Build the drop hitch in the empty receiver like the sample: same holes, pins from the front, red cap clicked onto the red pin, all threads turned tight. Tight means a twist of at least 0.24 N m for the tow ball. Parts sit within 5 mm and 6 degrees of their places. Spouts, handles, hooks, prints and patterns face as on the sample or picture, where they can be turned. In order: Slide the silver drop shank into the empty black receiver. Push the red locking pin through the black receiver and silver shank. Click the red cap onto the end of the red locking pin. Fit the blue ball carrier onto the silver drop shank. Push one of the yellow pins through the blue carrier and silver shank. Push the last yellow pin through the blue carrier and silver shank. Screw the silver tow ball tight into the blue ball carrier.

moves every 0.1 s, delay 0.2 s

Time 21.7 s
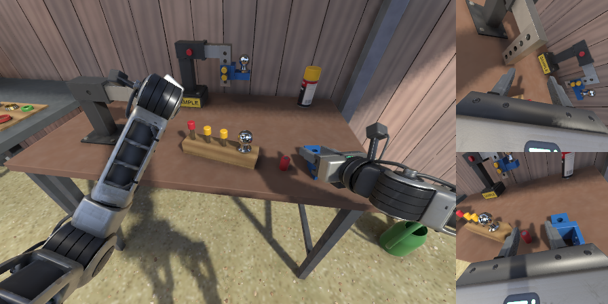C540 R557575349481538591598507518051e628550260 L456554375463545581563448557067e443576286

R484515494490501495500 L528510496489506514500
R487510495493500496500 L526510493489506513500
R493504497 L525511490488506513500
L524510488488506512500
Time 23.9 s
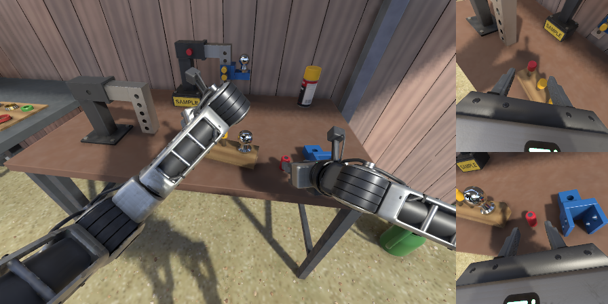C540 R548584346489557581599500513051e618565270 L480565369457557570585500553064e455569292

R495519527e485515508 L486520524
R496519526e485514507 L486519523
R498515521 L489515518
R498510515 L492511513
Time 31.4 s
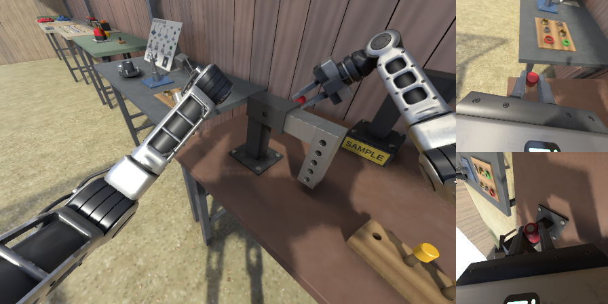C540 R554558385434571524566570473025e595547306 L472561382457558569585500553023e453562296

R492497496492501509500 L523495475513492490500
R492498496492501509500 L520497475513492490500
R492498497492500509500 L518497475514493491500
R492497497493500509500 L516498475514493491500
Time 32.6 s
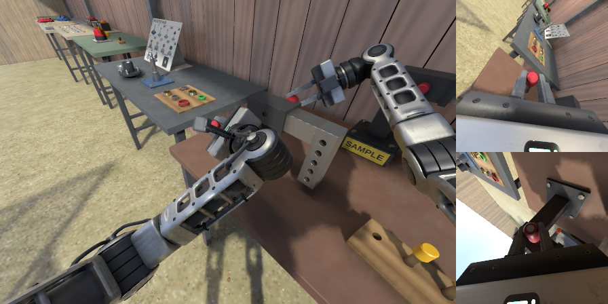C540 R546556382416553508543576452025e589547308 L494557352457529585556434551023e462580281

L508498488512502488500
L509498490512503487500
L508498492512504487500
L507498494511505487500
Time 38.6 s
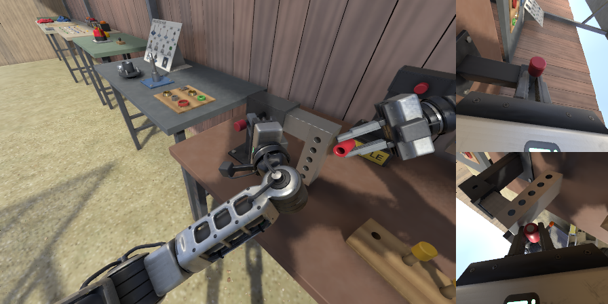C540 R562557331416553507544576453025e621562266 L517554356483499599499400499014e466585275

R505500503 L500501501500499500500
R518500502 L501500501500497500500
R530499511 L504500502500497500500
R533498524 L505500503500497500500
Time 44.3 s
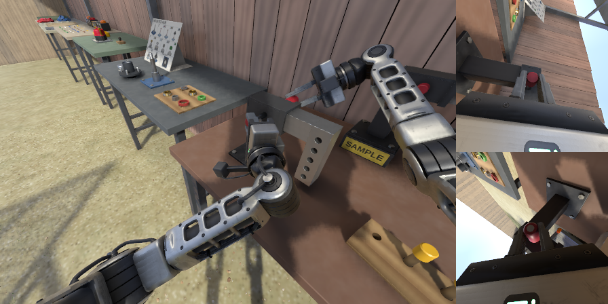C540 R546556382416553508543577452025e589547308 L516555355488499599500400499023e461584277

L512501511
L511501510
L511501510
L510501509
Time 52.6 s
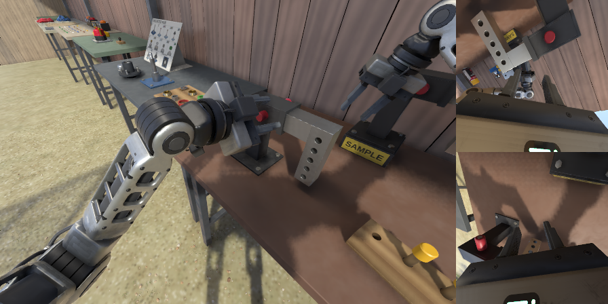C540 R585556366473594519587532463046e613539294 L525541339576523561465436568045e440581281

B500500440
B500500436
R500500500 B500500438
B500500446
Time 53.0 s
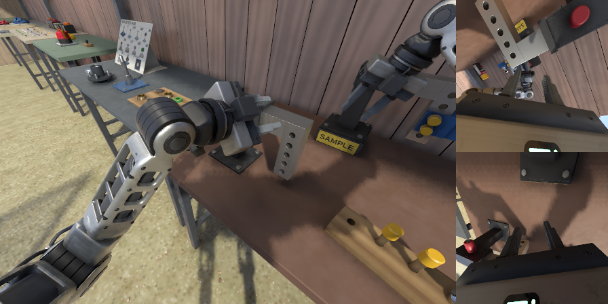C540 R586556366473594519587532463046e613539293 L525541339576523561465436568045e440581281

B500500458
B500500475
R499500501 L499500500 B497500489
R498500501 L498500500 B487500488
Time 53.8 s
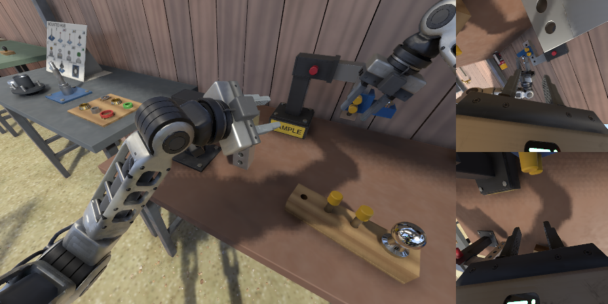C540 R585557366473595519587532463046e613539293 L525541339576523561465436568045e440581281

B457502459
B470501471
B487500486
R498502503 L499501502
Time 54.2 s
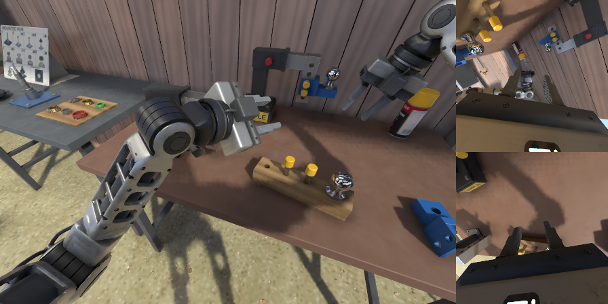C539 R586556366473594520587533463046e613539294 L525541339576523561465436568045e440581282

hold
L499500501
hold
hold
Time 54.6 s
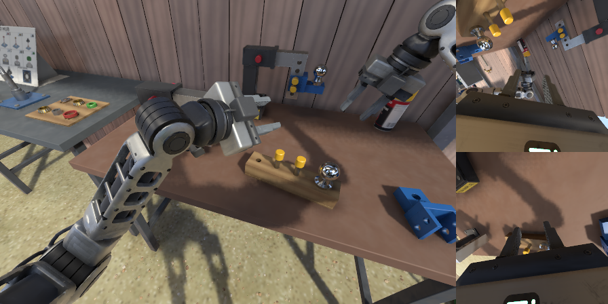C540 R585556366473594519587532463046e613539293 L525541339576523561465436569045e440581281

hold
R511510490499498498535 L504513508494504503500
R522519480497495497500 L507526516488509506500
R527524475496494496500 L507529518486511508500
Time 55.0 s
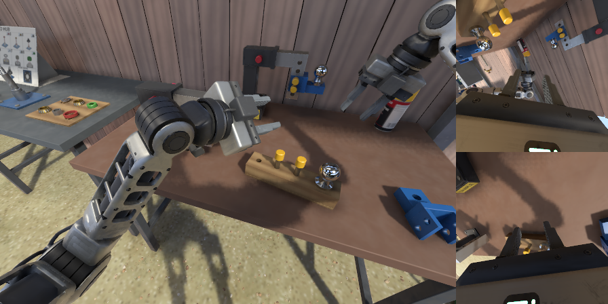C540 R586557366473594519587532463046e613539294 L525542339576524560465437569045e440581281

R525523473495494496500 L505527515486510508500
R525521472494494495500 L503524512485510508500
R525519471493494495500 L502522510485510508500
R526518470492495495500 L500518508485509507500
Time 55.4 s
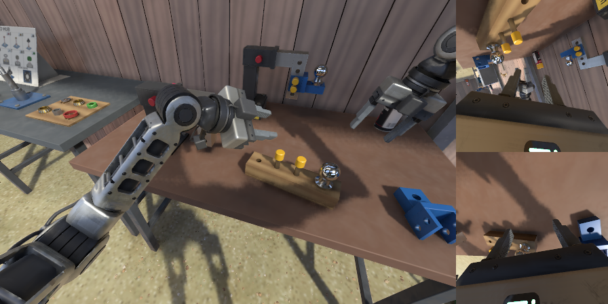C540 R597567355478597511592524469081e620541285 L528554346580544541484450585045e439575287

R526517470491495495500 L500516506485509508500
R526516469491494494500 L499514504485509508500
R527515469490493494500 L498512503485508508500
R527514468490493495500 L497509501485507508500
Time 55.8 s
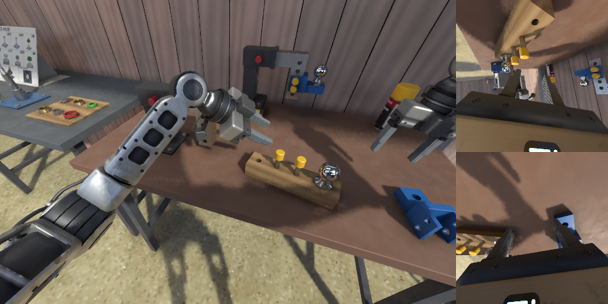C540 R608574342485599498596514475081e625540276 L528562350579559517501471596045e442566293

R526512469490494495500 L498507500485506508500
R521509475492495496500 L499504499487504506500
R515505483495496497500 L499502499491503504500
R507502491497498498500 L499501500496501503500
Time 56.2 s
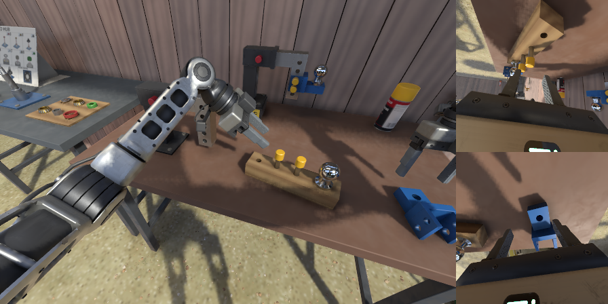C540 R620580329494598483599503483081e629537268 L527565350572569495513494599045e448557298

L500500500499500501500
hold
hold
R500514498 L510510498
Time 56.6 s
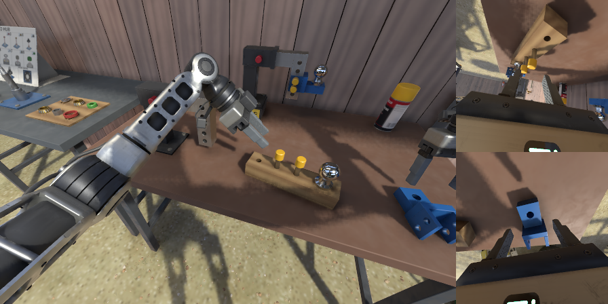C540 R623581326497598479599500486081e630535266 L527566350570571489515500599045e451553300

R499529495 L520521497
R499534493 L524525496
R499530494 L521522497
R499523495 L516517497
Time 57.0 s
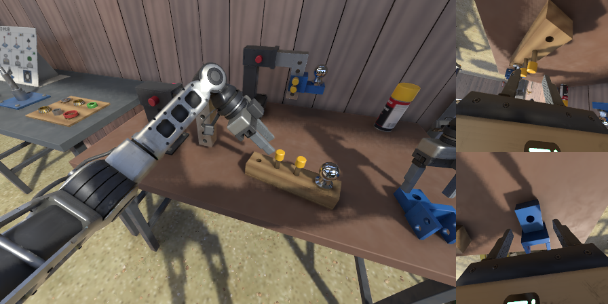C540 R622589324497598479599500486081e630536264 L533571349570571489515500599045e454555299

R500516496 L512512498
R500508498 L506506499
hold
hold
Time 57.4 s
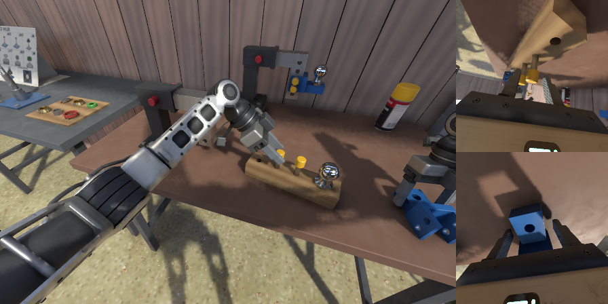C540 R622598322497598479599500486081e631536263 L539578348570571489515500599045e459557297

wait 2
R500500500500500500460 L500500500500500500460
R500500500500500500460 L500500500500500500460
R500500500500500500460 L500500500500500500460
R500500500500500500460 L500500500500500500490
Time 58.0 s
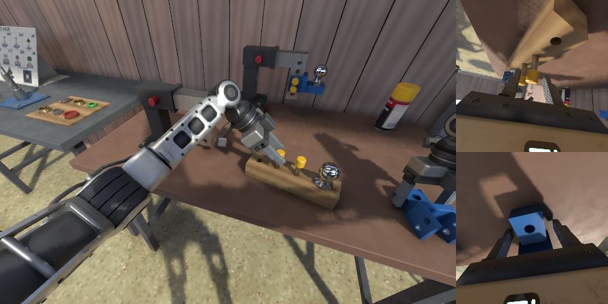C540 R622598322497598479599500486072e631536262 L539578348570571489515500599042e459557297

R500498500500500500490 L500498500500500500490
R500486500500500500490 L500486500500500500490
R499473501500500500490 L500471500
R496468506501503501500 L498464497502502500500
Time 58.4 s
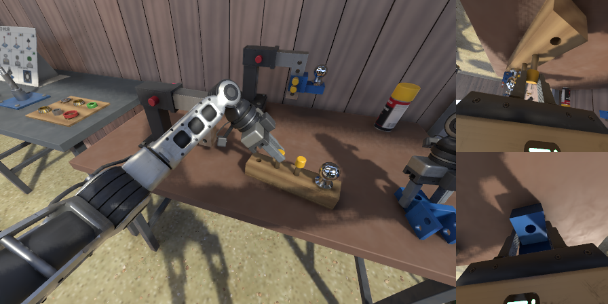C540 R622598322497598479599500486051e631536262 L539577348570571489515500599023e459557297

R492471511502507502500 L496465493505504500500
R487482519502511504500 L491472488509506499500
R482492525503514505500 L486479483513508498500
R479497529503516506500 L482484483515510498500
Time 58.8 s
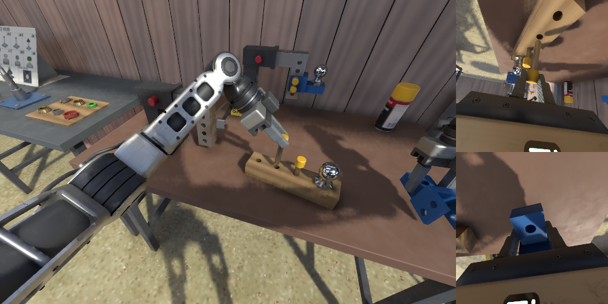C540 R620585326493598482598503479051e631535263 L538563346570571491519495598023e458552299

R479497530503516506500e491509519 L480484483515510498500
R477496530503516505500e490507521 L476484484516509499500
R475495531502516505500e487511522 L473485486516508499500
R473495532502517505500e486510522 L470486489516507500500
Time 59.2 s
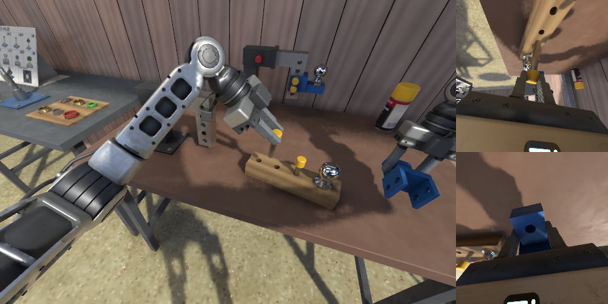C540 R611584338481598489589512457051e627540272 L530555338570571497531473591023e449556299

R472495532502517505500e485509523 L467487491517507500500
R469494532501516505500e482508526 L465488492517507500500
R466493532500516505500e480506526 L463490494517506501500
R463493532499517504500 L462492497517505501500
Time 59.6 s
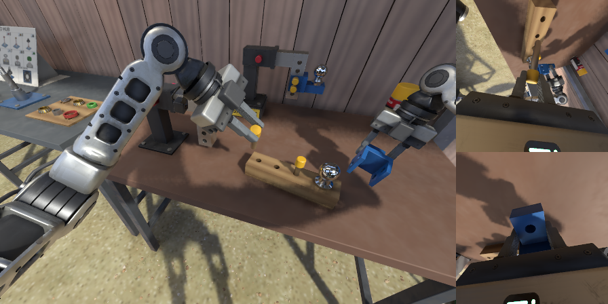C540 R599583352473596497575520436051e621544282 L517550333570570508540451577023e436558297

R461493530498517502500 L462494499518505501500
R457493526498516501500 L462496501517505502500
R455493523497516501500 L463499503517504503500
R454495519496516501500 L464502505518504503500
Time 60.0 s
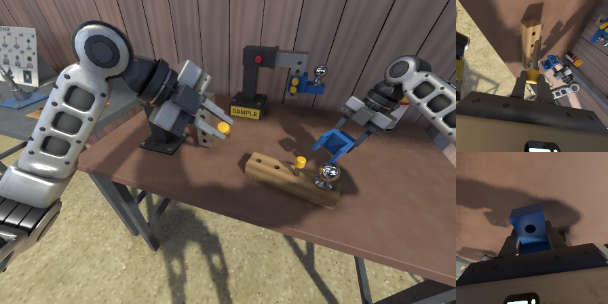C540 R582580365468595503556521420051e611547293 L500547332570568521547434559023e423560291

R453495515496515500500 L466505507518505503500
R452496511496515499500 L469508508517505503500
R452496509496516499500 L473511509517505503500
R451497506495516499500 L477515511517505503500
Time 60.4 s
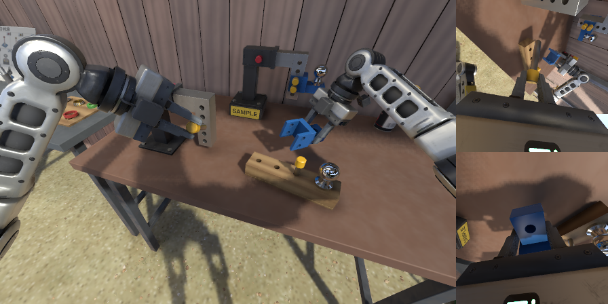C540 R562579373470595505535516408051e599547303 L485548334569564534554424536023e410563283

R451498503495516499500 L482519513517505503500
R451500501495516498500 L487523514518505503500
R452500499495516498500 L492526514518506503500
R452501497495516498500e471497509 L498529515517507502500
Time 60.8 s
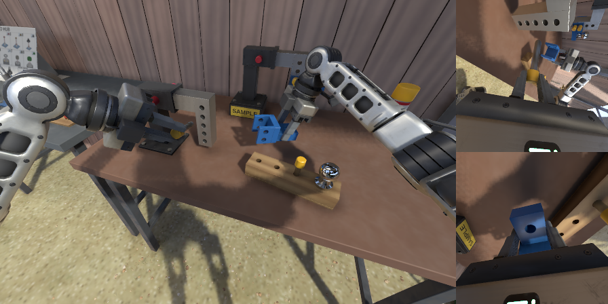C540 R541579375474596505512508401051e587547309 L476556339569558544559420512023e403568273

R454501496496516499500 L503530515516507502500
R464501497497513499500 L506526511513506501500
R476500497498509500500 L506518507509505501500
R489499498499505500500 L504509504
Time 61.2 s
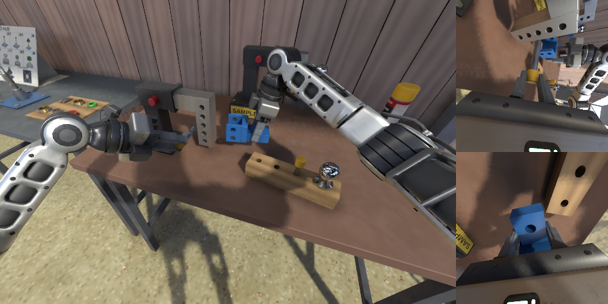C540 R520579373478597504489502401051e573546314 L476568346572549550562423487023e403575265

R497499500
R500499500 L500500500501500500500
hold
hold
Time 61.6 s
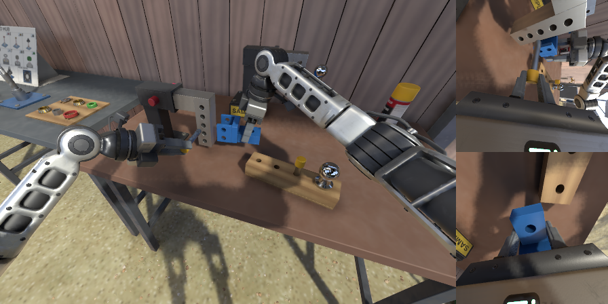C540 R516580373479598504483500402051e568546314 L477572347573546550562424480023e405578263

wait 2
R496498501500499501500
R492497502
R490497502
R491498502
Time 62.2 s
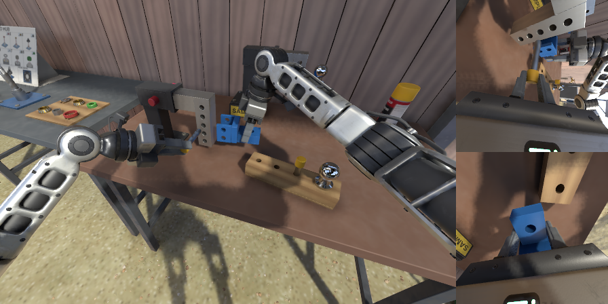C540 R516580373479598504483500401051e568546315 L477572347573546551562424480023e405578263

R494498499
R496498496
R496499495500503501500
R495499495500506501500
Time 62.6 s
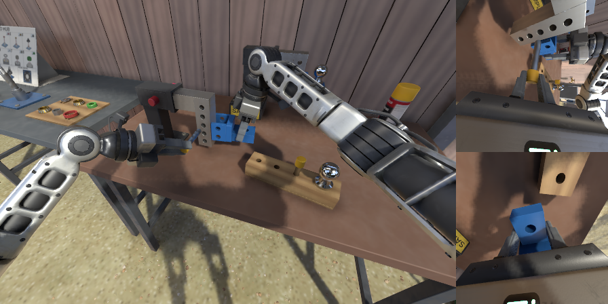C540 R512579373478598504484500401051e565545315 L477572347573546551562424480023e405578263

R494498495500507500500
R495498496500507500500
R497499497
hold
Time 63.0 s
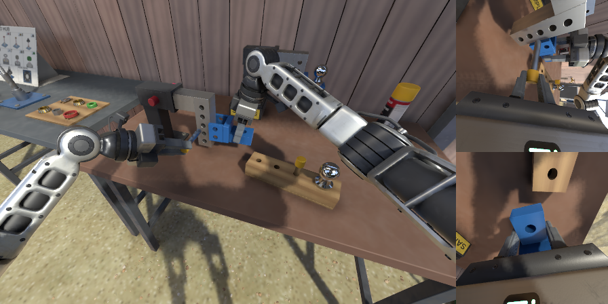C540 R510579371478598505476500403051e565547315 L477572347573546551562424480023e405578263

hold
R491498502500501500500
R484498505
R482498506500501500500
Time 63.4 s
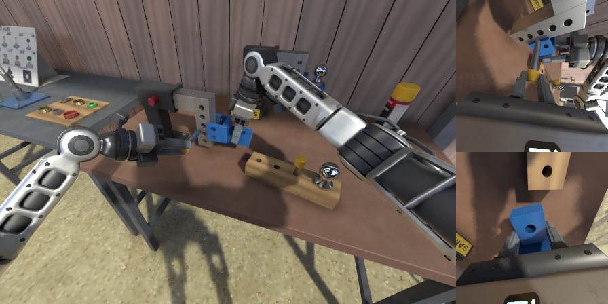C540 R509579371479598506472500404051e565547315 L477572347573546551562424480023e405578263

R485498506
R488498504
R492498503
hold
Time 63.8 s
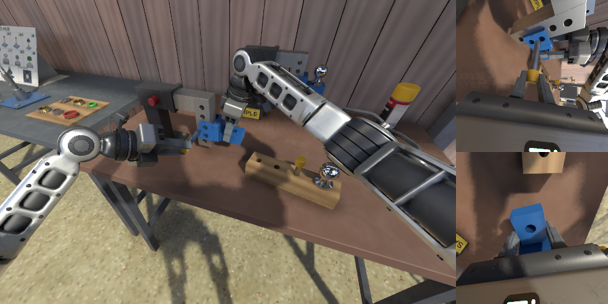C540 R502579373479598506471499404051e557544315 L477572347573546551562424480023e405578263

R498498501501501501500
R499499500
R499499500500500501500
hold
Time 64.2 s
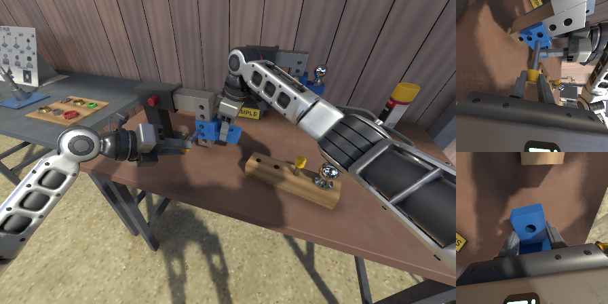C540 R500579374479598506470500405051e555543316 L477572347573546551562424480023e405578263

hold
L502499505
L503498510500499500500
L504498510e509501509
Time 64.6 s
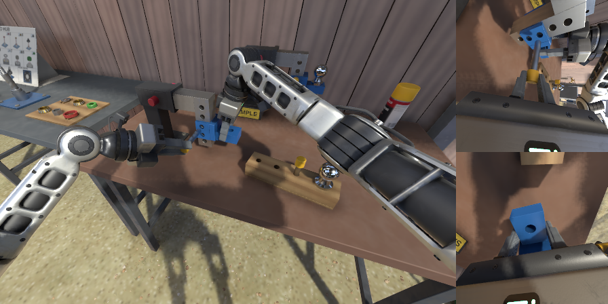C540 R500579374479598506470499404051e555544316 L477572347573546551562424480023e405578263

L503499508
L502499508
L502499509
L503500508
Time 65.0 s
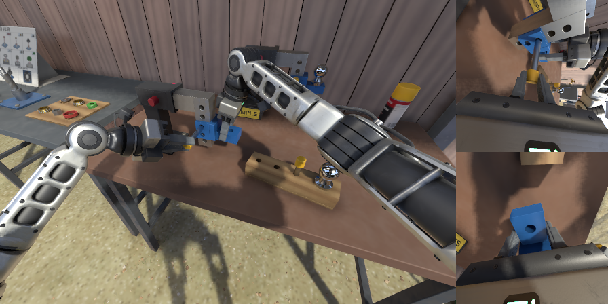C540 R500579374479598506470499404051e555544316 L478571351572546551562424481023e408578266

L503500507
L501499504
hold
L500499500
